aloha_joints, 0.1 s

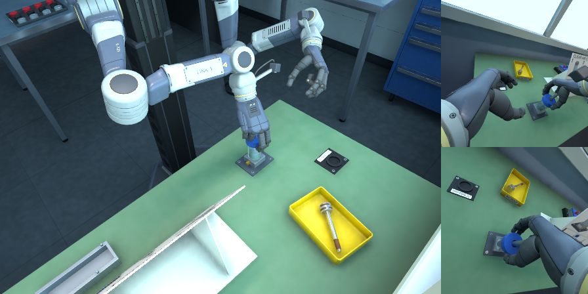R joints 16 74 -97 93 47 -87 99, 472 -21 111, -16 6 -98, 93 -31 -17, 54, tips 16 12 124, 24 81 125, 6 80 125, -10 43 56, -22 41 51. L joints 9 14 21 103 56 -93 5, 472 172 187, 0 -82 -57, -100 1 0, 58, tips 15 -10 124, 24 -83 125, 7 -83 125, -10 -40 66, -21 -39 60. Torso joints 621. Base. Camera 901 -481 751, -54 41 -73, 66 75 -7
[0.155, 0.243, 0.364, 1.793, 0.975, -1.618, 0.082, 0.60, 0.015, -0.010, 0.124, 0.024, -0.083, 0.125, 0.007, -0.083, 0.125, -0.010, -0.040, 0.066, -0.021, -0.039, 0.060, 0.281, 1.295, -1.698, 1.622, 0.817, -1.527, 1.735, 0.56, 0.016, 0.012, 0.124, 0.024, 0.081, 0.125, 0.006, 0.080, 0.125, -0.010, 0.043, 0.056, -0.022, 0.041, 0.051, 0.621, 0.000, 0.000, 0.000]

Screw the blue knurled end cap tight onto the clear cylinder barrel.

[0.155, 0.242, 0.364, 1.793, 0.976, -1.617, 0.081, 0.60, 0.015, -0.010, 0.124, 0.024, -0.083, 0.125, 0.006, -0.083, 0.126, -0.010, -0.040, 0.066, -0.021, -0.039, 0.060, 0.399, 1.344, -1.759, 1.679, 0.869, -1.237, 1.260, 0.65, 0.016, 0.008, 0.124, 0.024, 0.084, 0.125, 0.007, 0.084, 0.125, -0.010, 0.042, 0.060, -0.022, 0.040, 0.053, 0.622, 0.000, 0.000, 0.000]
